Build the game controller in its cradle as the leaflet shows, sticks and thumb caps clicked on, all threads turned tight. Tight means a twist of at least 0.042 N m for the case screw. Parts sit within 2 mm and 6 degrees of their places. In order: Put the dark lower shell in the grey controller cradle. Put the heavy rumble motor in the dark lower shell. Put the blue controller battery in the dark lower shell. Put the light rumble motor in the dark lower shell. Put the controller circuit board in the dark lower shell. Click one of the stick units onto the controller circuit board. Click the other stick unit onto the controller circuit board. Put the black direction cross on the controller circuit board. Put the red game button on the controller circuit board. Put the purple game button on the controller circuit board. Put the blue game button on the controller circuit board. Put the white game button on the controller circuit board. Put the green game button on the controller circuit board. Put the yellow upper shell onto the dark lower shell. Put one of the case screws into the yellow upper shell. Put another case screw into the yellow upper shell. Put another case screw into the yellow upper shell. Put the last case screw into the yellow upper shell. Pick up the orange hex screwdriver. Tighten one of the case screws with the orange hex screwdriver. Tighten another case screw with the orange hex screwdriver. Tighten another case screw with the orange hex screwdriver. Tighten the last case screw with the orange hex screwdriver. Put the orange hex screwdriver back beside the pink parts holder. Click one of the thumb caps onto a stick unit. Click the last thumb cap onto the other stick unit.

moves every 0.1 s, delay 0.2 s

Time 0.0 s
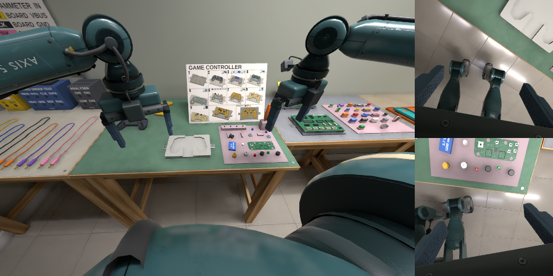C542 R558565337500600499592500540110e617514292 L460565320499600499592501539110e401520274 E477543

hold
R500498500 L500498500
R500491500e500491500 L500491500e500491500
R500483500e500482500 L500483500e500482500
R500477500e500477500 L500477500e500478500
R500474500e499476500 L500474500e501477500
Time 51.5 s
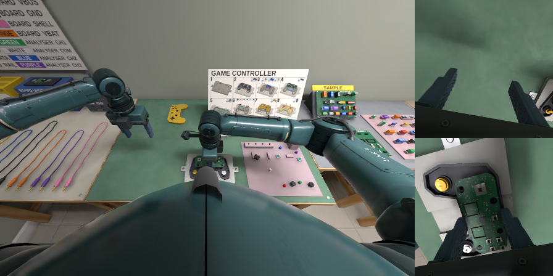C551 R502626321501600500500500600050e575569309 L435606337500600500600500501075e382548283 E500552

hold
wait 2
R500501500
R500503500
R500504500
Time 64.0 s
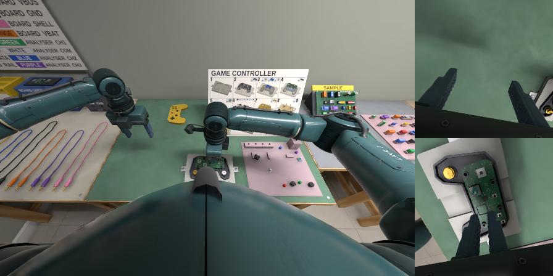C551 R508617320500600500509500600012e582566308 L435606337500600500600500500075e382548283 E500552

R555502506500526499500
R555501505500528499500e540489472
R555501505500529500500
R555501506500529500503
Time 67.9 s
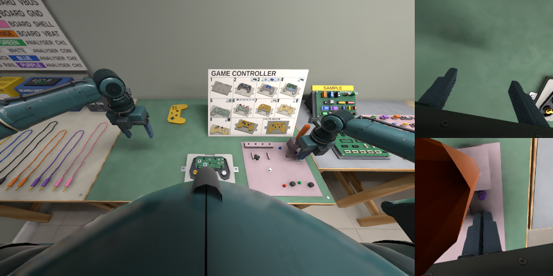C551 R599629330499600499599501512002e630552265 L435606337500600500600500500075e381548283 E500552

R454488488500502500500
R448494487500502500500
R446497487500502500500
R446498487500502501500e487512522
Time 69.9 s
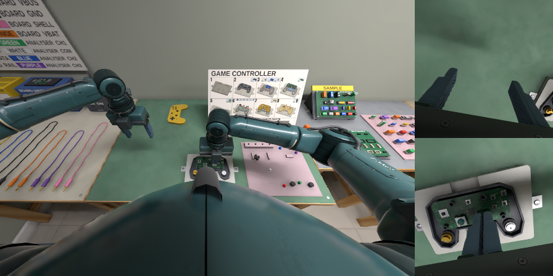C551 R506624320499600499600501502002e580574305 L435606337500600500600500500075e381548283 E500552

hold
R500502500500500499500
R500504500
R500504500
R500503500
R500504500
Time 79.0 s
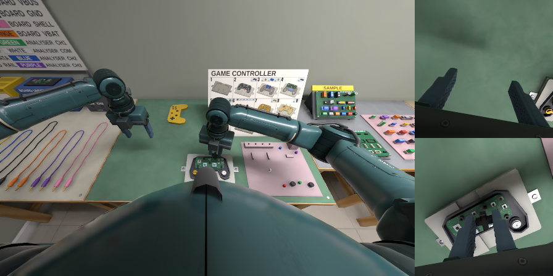C551 R504619325500600500598500479024e579572306 L435606337500600500600500500075e382548283 E500552

R479514498500491500500
R493515499
R499510500
R500503500
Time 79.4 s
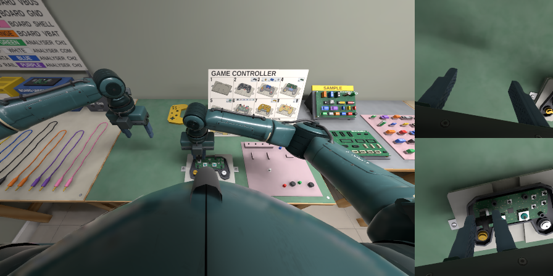C551 R491623324500600499600500502024e565573309 L435606337500600500600500500075e382548283 E500552

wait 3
R501501501
R501503501
R500504500
R500504500
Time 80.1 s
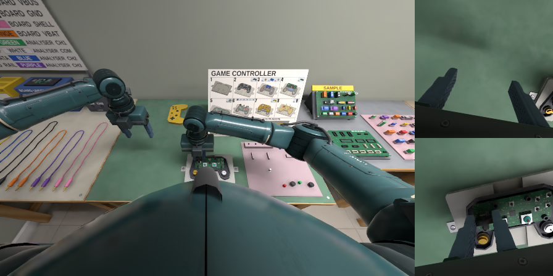C551 R491625324500600499600500502024e565574308 L435606337500600500600500500075e382548283 E500552

R500504500
R500504500
hold
hold
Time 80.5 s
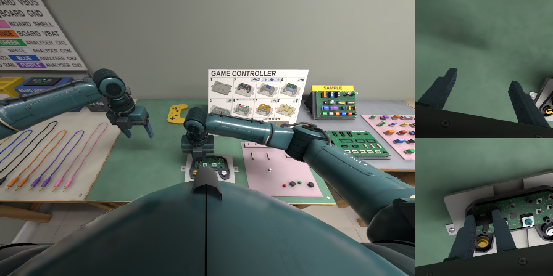C551 R491627324500600499600500501024e564575308 L435606337500600500600500501075e382548283 E500552

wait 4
R500500499
hold
hold
hold
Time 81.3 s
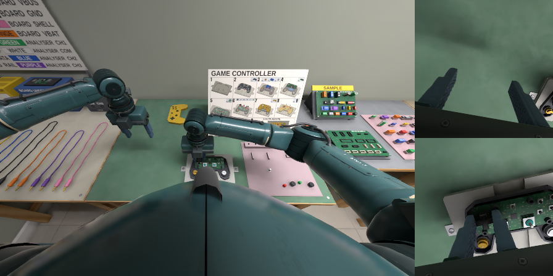C551 R491627323500600499600500502024e564575308 L435606337500600500600500500075e382548283 E500552

R500500500500500500510
R500500500500500500506
hold
hold
hold
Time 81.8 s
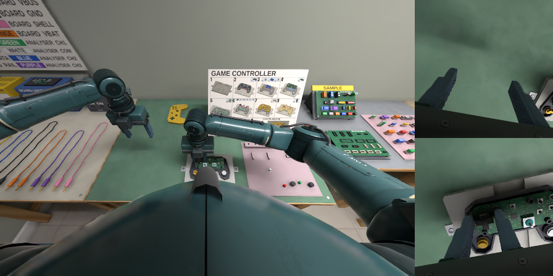C551 R491627323500600499600500502030e565575308 L435606337500600500600500500075e382548283 E500552

hold
R501490500e502493504
R505481499
R520480494500499500500
R536485489500498500497
R548492486500496500500
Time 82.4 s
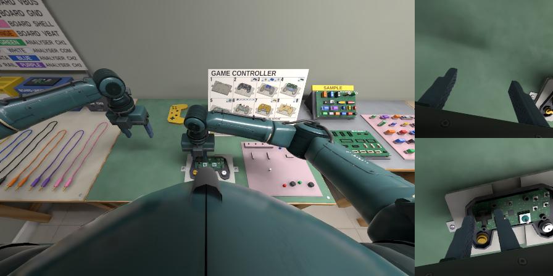C551 R493621323500600499600500502030e569572309 L435606337500600500600500500075e382548283 E500552

R554498484500494499500
R555501483500493499500
R555502483499492500500e553490474
R555502483499491500500e553486470
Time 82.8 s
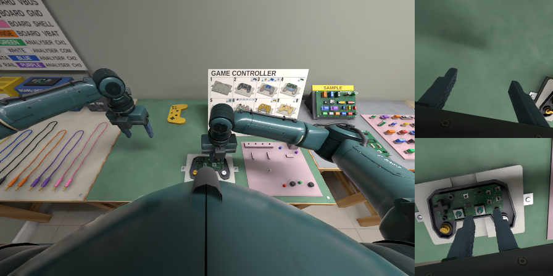C551 R514618317500600500600500509027e591571302 L435606337500600500600500500075e381548283 E500552

R555502483500491499496e550484466
R555501484500492499500
R555501484499492499500
R556501484499492500500
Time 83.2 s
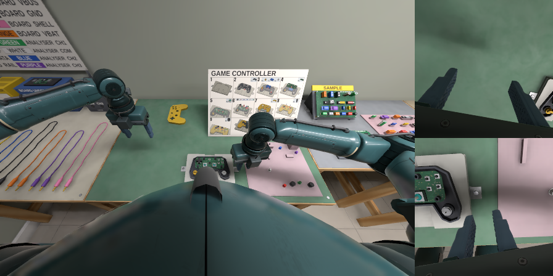C551 R536619311500600500598500520023e609566291 L435606337500600500600500500075e381548283 E500552

R555502483500493500500
R552503484500495499500
R546505486500496499500
R530511491
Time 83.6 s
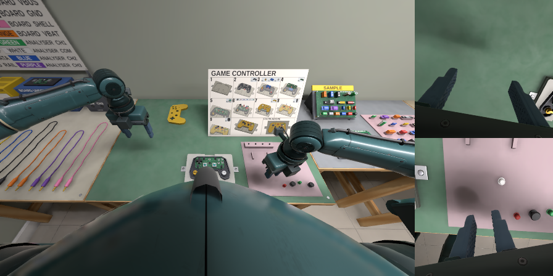C551 R560620304499600500595501532023e627555270 L435606337500600500600500500075e381548283 E500552

R513515496
R504510500
hold
R500501500
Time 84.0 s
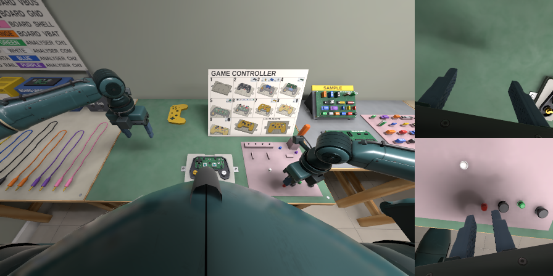C551 R574624300500600500594500535023e633548258 L435606337500600500600500501075e381548283 E500552

hold
R500500500
hold
hold
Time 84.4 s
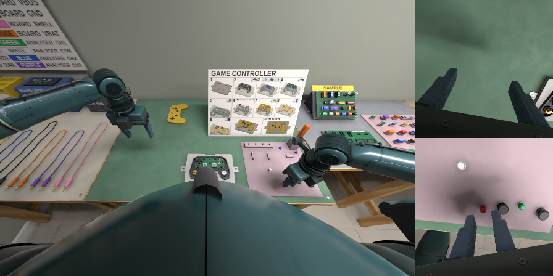C551 R574625300500600500594500535023e633549258 L435606337500600500600500500075e382548283 E500552

R499506500499500500492
R498512500
R499514500
R500513500
R500511500
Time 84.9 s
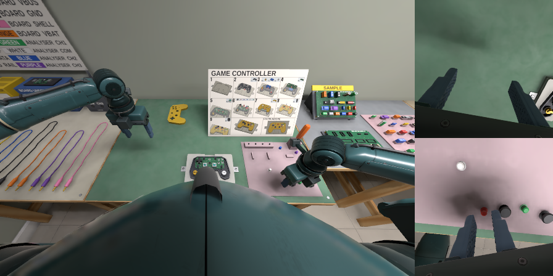C551 R573628300500600499594500535023e632550259 L435606337500600500600500500075e382548283 E500552

R500509500
hold
R500501500
R500500500500500500493
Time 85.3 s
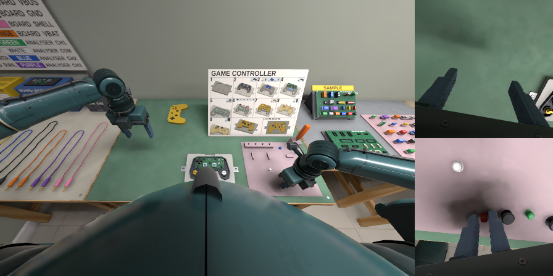C551 R573633300500600499594500535015e631552260 L435606337500600500600500500075e382548283 E500552

hold
hold
hold
R500500500500500500497
hold
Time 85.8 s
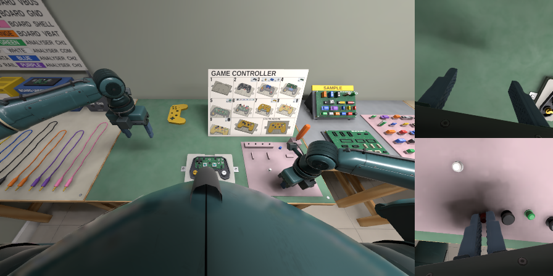C551 R573633300500600499594500535009e631552260 L435606337500600500600500500075e382548283 E500552

hold
R499490500
R495480502
R479479508
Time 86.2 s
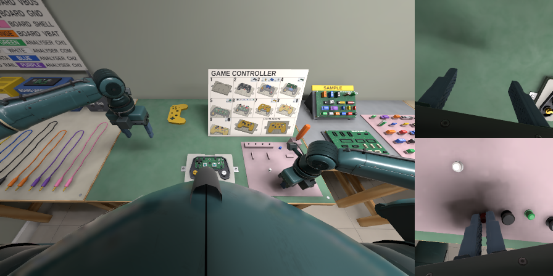C551 R573633300500600499594500535008e631552260 L435606337500600500600500500075e382548283 E500552

R462483514500499500500e485516535
R451488519e476522547
R446494520500499500500e468525551
R444497520
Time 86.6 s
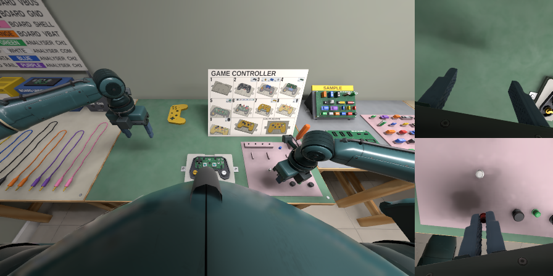C551 R564625303500600499593500535008e628555267 L435606337500600500600500501075e381548283 E500552

R444496520500499500500
R444495520500498500500
R444496520
R444496521500499501500
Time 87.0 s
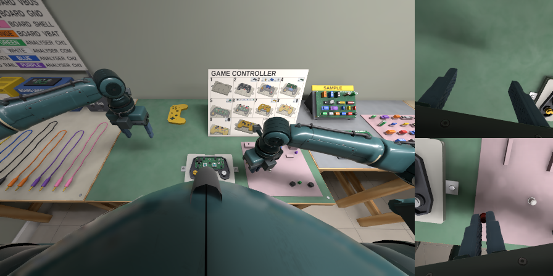C551 R540622312500600499593500537008e611565289 L435606337500600500600500500075e382548283 E500552

R445497520500498501500e448503530
R448498519
R454500517
R470508511
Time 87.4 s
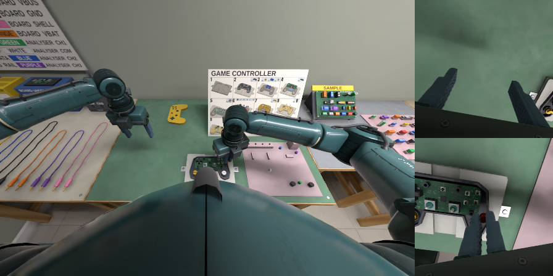C551 R516621320500600498592500539008e589569304 L435606337500600500600500500075e382548283 E500552

R487514505
R497511501
hold
hold
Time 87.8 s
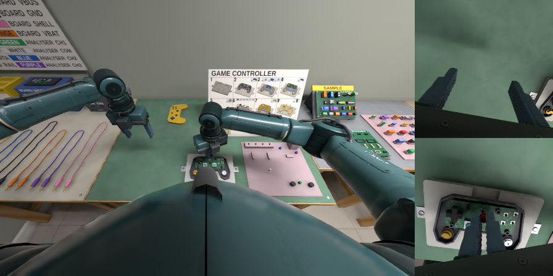C551 R502623325501600498592500540008e575571308 L435606337500600500600500500075e382548283 E500552

R500500500
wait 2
R500501500
R500503500501500500500
R500504500
R501504500
